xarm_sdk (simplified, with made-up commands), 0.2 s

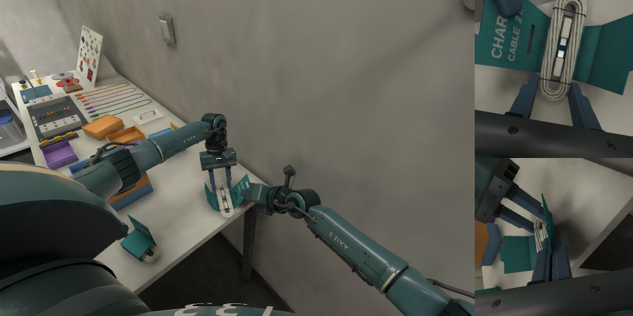R 478 245 48, 20 81 -55, 55 -56 -62, 1. L 486 342 18, -24 -24 -94, -70 71 0, 40. Base. Head 31 41. Camera 101 44 565, 64 39 -66, 52 -85 0
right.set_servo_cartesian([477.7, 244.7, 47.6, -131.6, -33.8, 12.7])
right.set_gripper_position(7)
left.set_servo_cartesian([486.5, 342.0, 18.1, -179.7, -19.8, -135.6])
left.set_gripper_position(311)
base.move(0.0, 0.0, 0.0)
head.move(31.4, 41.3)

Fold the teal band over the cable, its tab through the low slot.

right.set_servo_cartesian([477.9, 244.1, 43.9, -132.4, -33.8, 13.1])
right.set_gripper_position(0)
left.set_servo_cartesian([486.8, 341.7, 15.8, -179.7, -19.8, -135.6])
left.set_gripper_position(253)
base.move(0.1, 0.0, 0.0)
